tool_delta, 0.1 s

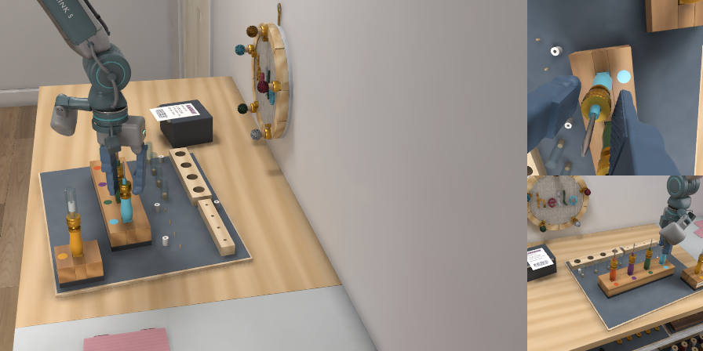R -259 691 1117, 0 100 0, -100 0 7, 33. Base. Camera 822, 2 51 86, 100 -4 0

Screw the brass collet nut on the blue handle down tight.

R507498499500500444500 B500500500
